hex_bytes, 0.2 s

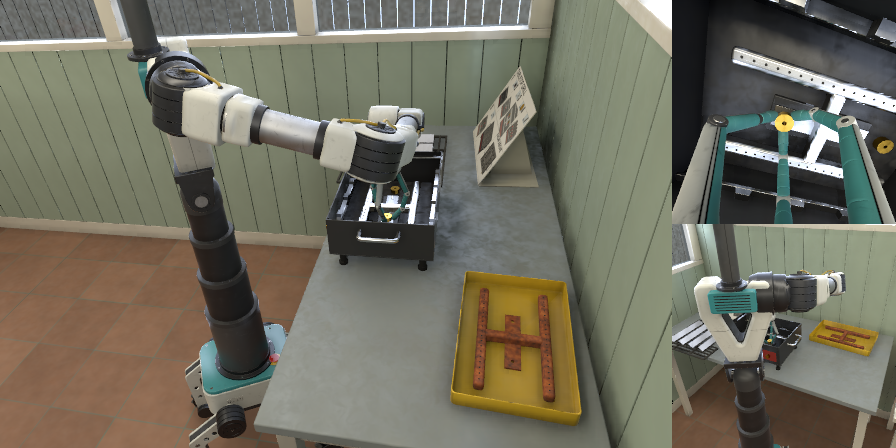R 76 820 1200, 0 100 0, 43 0 90, 21, tips 0 -16 199, 15 9 199, -16 8 199. Base. Camera 908, -5 57 82, 100 9 0

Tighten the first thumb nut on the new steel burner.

800800800800800800F6D8008008008077F37F8800800800800800800
